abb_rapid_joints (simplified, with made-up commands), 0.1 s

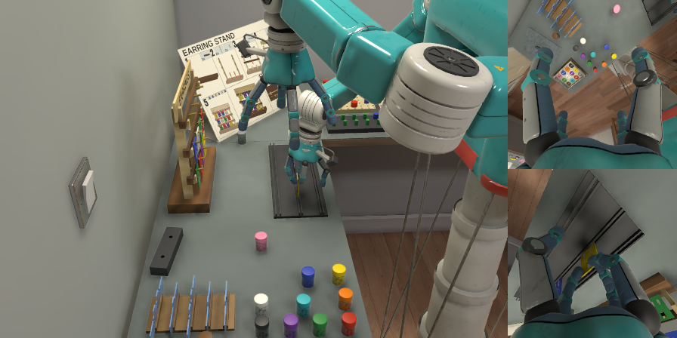R joints 19 38 -43 110 34 -91 60, 371 -242 65, 13 -2 -99, 98 -15 13, 58, tips 0 -58 123, 1 0 119, 0 13 124, -30 0 123. L joints 91 42 -62 92 -81 102 -19, 457 120 428, 0 0 -100, 1 -100 0, 126, tips 0 73 123, 73 0 123, 0 -73 123, -73 0 123. Torso joints 589. Base. Camera 559 861 812, -5 -84 -54, -100 8 -3
T_ROB_R: MoveAbsJ [19.5,38.1,-42.7,109.8,34.4,-91.1,59.8], v10, fine, tool0;
T_ROB_R: g_MoveTo 57.6;
T_ROB_R: Set_thumb [0.0,-57.6,123.4];
T_ROB_R: Set_index [0.9,0.0,118.6];
T_ROB_R: Set_middle [0.0,13.4,124.0];
T_ROB_R: Set_ring [-29.9,0.0,123.0];
T_ROB_L: MoveAbsJ [91.2,42.2,-62.2,92.2,-81.2,102.1,-18.9], v10, fine, tool0;
T_ROB_L: g_MoveTo 126.1;
T_ROB_L: Set_thumb [0.0,72.7,123.1];
T_ROB_L: Set_index [72.8,0.0,123.1];
T_ROB_L: Set_middle [0.0,-72.8,123.1];
T_ROB_L: Set_ring [-72.8,0.0,123.1];
Set_torso [589.1];
Set_base [0.0,0.0,0.0];

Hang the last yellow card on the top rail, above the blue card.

T_ROB_R: g_MoveTo 54.4;
T_ROB_R: Set_thumb [0.0,-57.4,123.1];
T_ROB_R: Set_index [0.7,0.0,119.4];
T_ROB_R: Set_middle [0.0,9.4,122.0];
T_ROB_R: Set_ring [-30.0,0.0,123.0];
